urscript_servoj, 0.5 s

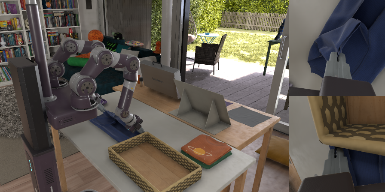R joints 4 43 53 103 -1 -56 86, 402 -213 848, 60 -4 -80, -80 -2 -60, 2. L joints -13 40 47 127 0 -67 -56, 325 128 896, 55 -12 -83, -79 -39 -47, 2. Torso joints 805. Base. Camera -378 -1197 1602, 58 72 -38, 78 -63 0
servoj([0.0749, 0.7456, 0.9275, 1.7982, -0.0091, -0.9733, 1.5006]) # right
rq_move(249) # right
servoj([-0.2306, 0.6921, 0.8128, 2.2087, 0.0060, -1.1733, -0.9738]) # left
rq_move(249) # left
set_torso([0.805])
set_base([0.000, 0.000, 0.0000])

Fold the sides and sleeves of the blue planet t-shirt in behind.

servoj([0.0738, 0.7688, 0.9668, 1.7824, -0.0063, -1.0657, 1.4982]) # right
rq_move(242) # right
servoj([-0.2317, 0.7067, 0.8292, 2.1971, 0.0053, -1.2008, -0.9610]) # left
rq_move(255) # left
